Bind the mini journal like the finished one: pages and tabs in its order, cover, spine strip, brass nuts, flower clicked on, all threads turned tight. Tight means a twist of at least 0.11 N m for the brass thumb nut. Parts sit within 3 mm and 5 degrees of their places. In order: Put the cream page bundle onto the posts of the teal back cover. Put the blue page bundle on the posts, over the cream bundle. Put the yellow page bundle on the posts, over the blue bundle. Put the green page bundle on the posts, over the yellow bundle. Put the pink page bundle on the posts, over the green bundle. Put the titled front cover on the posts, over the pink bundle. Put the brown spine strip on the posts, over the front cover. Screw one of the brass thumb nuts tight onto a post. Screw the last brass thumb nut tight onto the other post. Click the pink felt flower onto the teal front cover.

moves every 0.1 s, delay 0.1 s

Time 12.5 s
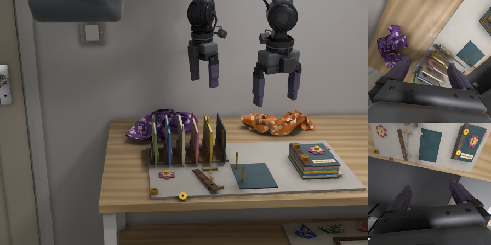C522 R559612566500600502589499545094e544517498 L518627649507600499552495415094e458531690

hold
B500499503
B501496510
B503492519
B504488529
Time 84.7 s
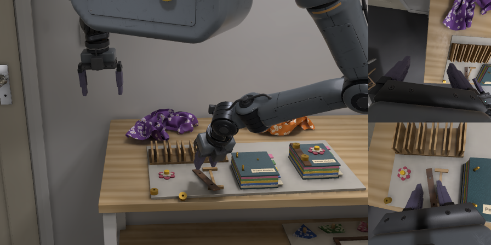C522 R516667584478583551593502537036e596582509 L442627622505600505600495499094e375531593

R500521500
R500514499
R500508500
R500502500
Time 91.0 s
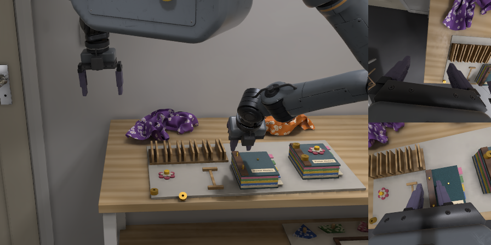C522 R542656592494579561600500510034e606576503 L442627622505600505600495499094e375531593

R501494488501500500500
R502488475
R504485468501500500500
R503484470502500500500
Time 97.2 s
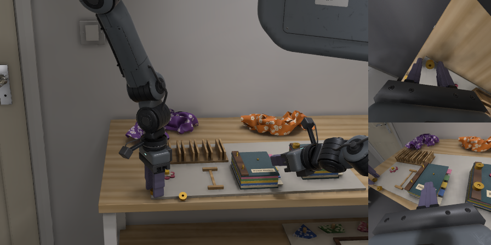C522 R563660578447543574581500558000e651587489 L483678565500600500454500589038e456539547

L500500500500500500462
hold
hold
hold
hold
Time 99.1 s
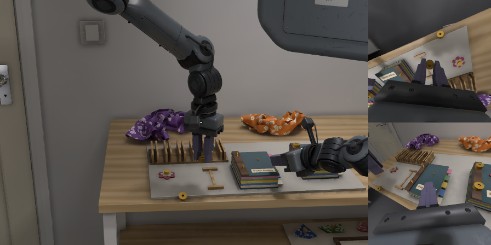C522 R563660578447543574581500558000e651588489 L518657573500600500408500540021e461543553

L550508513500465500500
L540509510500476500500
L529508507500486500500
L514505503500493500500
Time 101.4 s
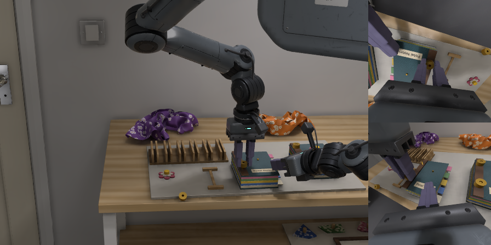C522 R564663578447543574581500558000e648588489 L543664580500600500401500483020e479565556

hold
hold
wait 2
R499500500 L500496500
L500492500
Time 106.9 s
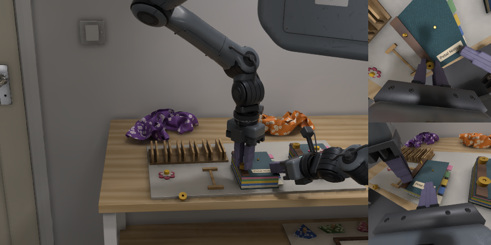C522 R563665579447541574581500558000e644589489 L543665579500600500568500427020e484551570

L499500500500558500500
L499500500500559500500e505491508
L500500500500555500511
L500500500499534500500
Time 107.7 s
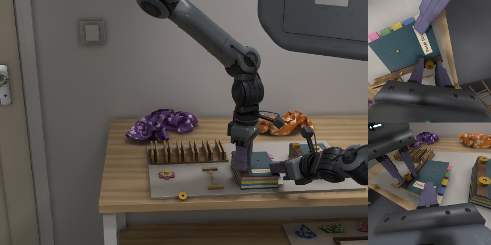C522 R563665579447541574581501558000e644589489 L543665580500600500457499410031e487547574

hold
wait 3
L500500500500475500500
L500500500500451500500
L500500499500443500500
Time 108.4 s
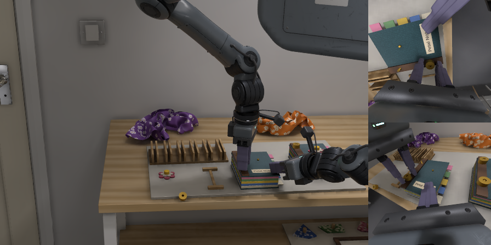C522 R563665579447541574581501558000e644589489 L543665580500600500481500402031e486548574

L501500499501442500500
L500500499501441500500
L500501498500441500500
L500501499500442500500
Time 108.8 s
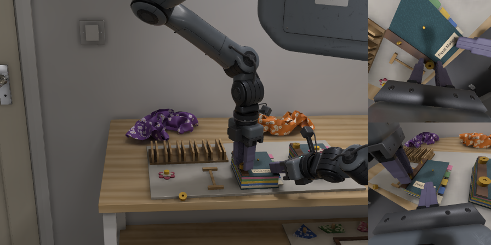C522 R563665579447541574581501558000e644589489 L543665579500600500564500423031e484551571

L500500500500442500500e498505496
L500500499500442500500
L500500500500442500500
L500500499500441500500
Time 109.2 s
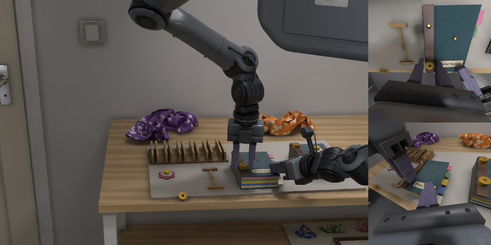C522 R563665579447541574581501558000e645589489 L543665579500600500600500501031e482553568

L500500499500441500500
L501501499500442500500
L500501499499442500500
L500500499499442500500e499504496
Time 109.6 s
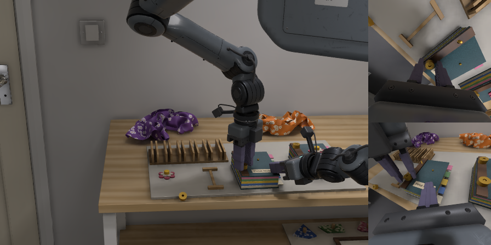C522 R563665579447541574581501558000e645589489 L543665579500600500562500578031e481557565

L500500500500442501500
L501500500500441501500
L500501499500441500500
L499501499500442500500
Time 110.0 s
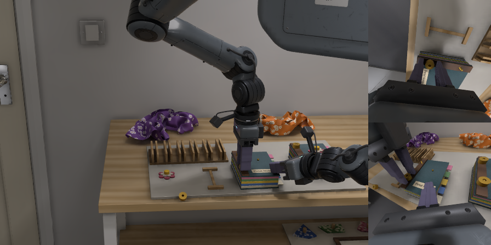C522 R563665579447541574581501558000e644589489 L544665579500600500478500598031e481559563

L500500499500442500500
L501500499500442500500
L501500499500442500500
L500500499500442500500e499506494
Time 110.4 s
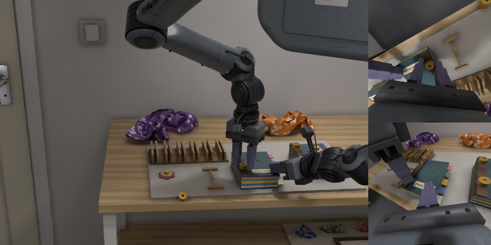C522 R563665579447541574581501558000e644589489 L543665579500600500410500545031e480563559

L500500500500446500469
L500500500500466500500
L500501499500488500500
hold
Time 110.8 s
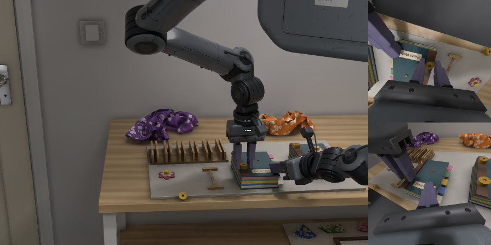C522 R563665579447541574581501558000e645589489 L543665579500600500401500483022e479565556

hold
hold
L500500499500504500500
L500500499500525500500
L500501499500547500500
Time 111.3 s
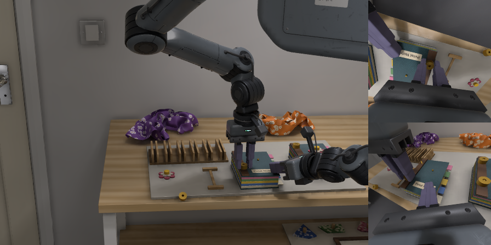C522 R563665579447541574581500558000e645589489 L543665579500600500401500485021e479565556

L500501500500556500500
L500501500500558500500
L500501499500559500500
L500501499500558500500e502490510
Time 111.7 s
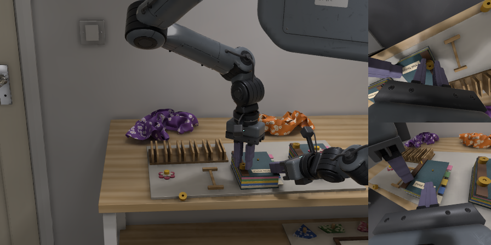C522 R563665579447541574581500558000e645589489 L543665579500600500420500560021e480562559

L500501499500558500500
L500501499500558500500
L500501499500558500500
L500501499500559500500
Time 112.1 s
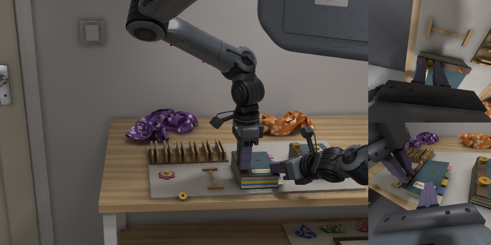C522 R563665579447541574581500558000e644589489 L543665579500600500495500600021e481559563

L500501499500559500500
L500501499500558500500
L500501499500558500500
L500501499500559500500
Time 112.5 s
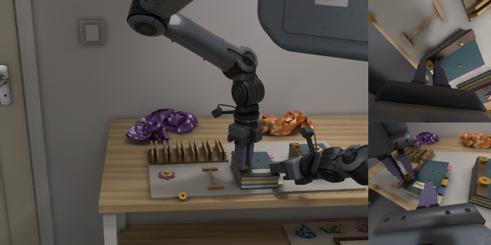C522 R563665579447541574581500558000e644589489 L543665580500600500574500567021e481556565

L500501499500559500500
L500501499500559500500e504492508
L500501499500558500500
L500501499500558500500
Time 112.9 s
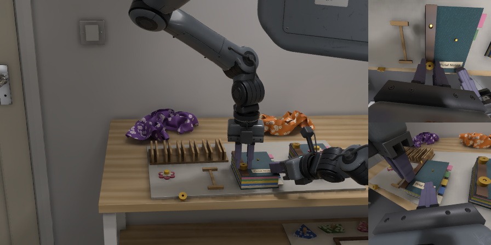C522 R563665579447541574581500558000e644589489 L543665580500600500599500484021e483553568

L500501499500559500500
L500501499500559500500
L500501499500558500500
L500501499500558500500
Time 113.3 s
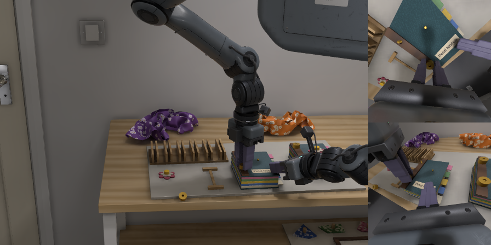C522 R563665579447541574581500558000e644589489 L544665580500600501550500413021e484550571

L499501499500559500500
L499501499500554500510e506492508
L499501499500533500500
L500501499500512500500
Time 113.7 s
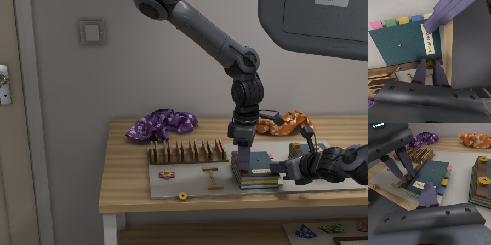C522 R563665579447541574581500558000e644589489 L544665579500600500467500406021e486547574

hold
L501500500
hold
hold
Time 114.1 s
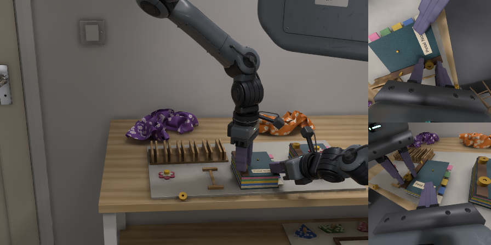C522 R563665579447541574581501558000e644589489 L543666579500600500457500410031e486547574

L500500499500475500500
L500500499499451500500
L500500499499443500500
L500500500500442501500
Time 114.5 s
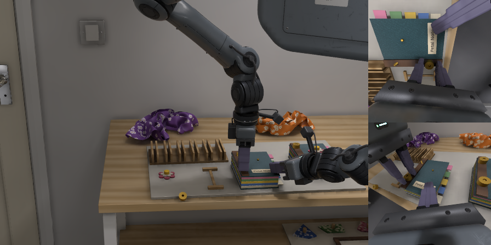C522 R563665579447541574581501558000e644589489 L543665579501600500503500400031e485548573

L500500499500441501500
L500500499500442500500
L500500500500442500500
L500500500500442500500
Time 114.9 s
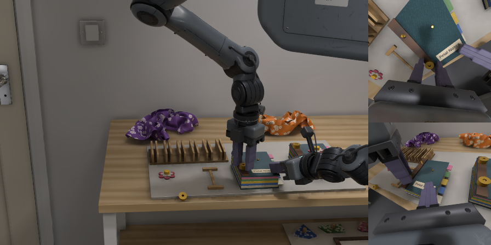C522 R563665579447541574581501558000e644589489 L543665579500600500579500439031e484551570

L500501499500441500500
L500501499500441500500e498504496
L500500500500441500500
L501500500500442500500
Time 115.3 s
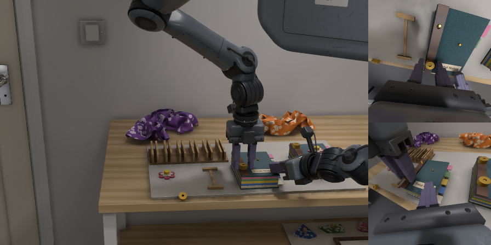C522 R563665579447541574581501558000e644589489 L543665579501600500597499524031e482554567

L500501499500442500500
L500501499500442500500
L500500499500442500500
L500500499499442500500
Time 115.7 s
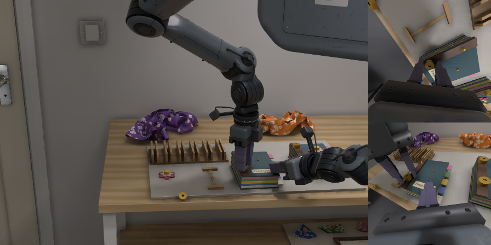C522 R563665579447541574581501558000e644589489 L543665579501600501543499590031e481557564

L500500499499442500500
L500500500500442500500
L500501500500441500500e500506495
L500501499500441500500
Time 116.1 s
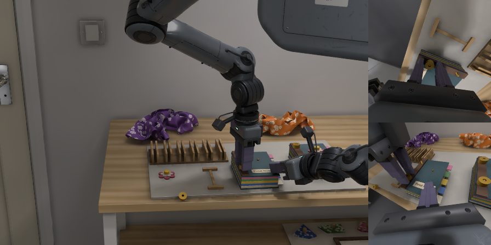C522 R563665579447541574581501558000e644589489 L543665579500600501457500590031e480560561

L500500499500442500500
L500500499500442500500
L501500500500441500500
L500500499500445500469
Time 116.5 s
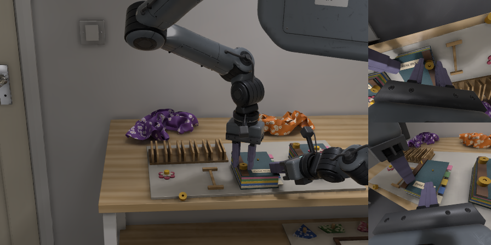C522 R563665579447541574581501558000e645589489 L543665580500600501403500524031e479563558

L500500499500466500500
hold
hold
hold
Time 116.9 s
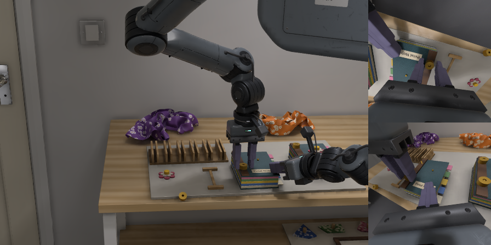C522 R563665579447541574581500558000e645589489 L543665579500600501401500483023e479566555

hold
L500501499500504500500
L500501499500524500500e501494507
L500501499499546500500
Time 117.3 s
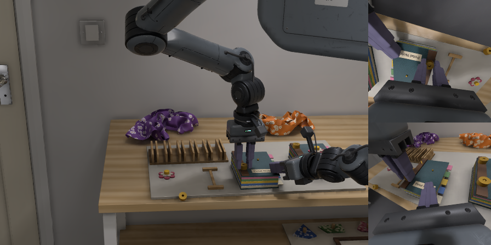C522 R563665579447541574581500558000e645589489 L543665579500600501400500490020e479566555

L500501499500557500500
L500501499500559500500
L500501499500558500500
L500501499500558500500
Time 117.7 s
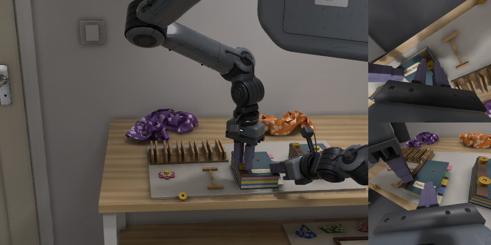C522 R563665579447541574581500558000e645589489 L543665579500600501427500568020e479562559

L500501499500559500500
L500501499500558500500
L500501499500558500500
L500501499500558500500e503491509
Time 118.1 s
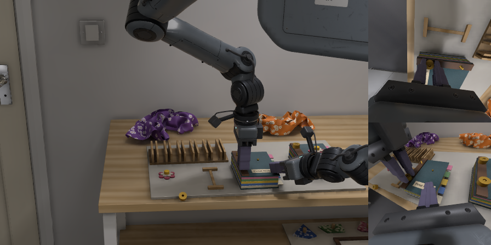C522 R563665579447541574581500558000e645589489 L543665579500600500506500600020e480559562

L500501499500558500500
L500501499500559500500
L500501499500559500500
L500501499500558500500
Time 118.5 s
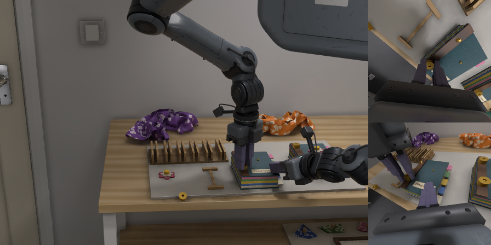C522 R563665579447541574581500558000e644589489 L543665580500600500582500558020e481556566

L500501499500558500500
L500501499500558500500
L500501499500559500500
L500501499500559500500
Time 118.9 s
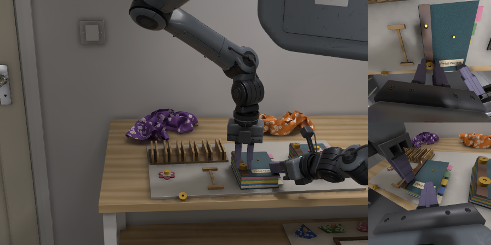C522 R563665579447541574581500558000e644589489 L543665580500600500596500473020e483553568

L500501499500558500500e504492508
L500501499500558500500
L500501499500558500500
L500501499499558500500
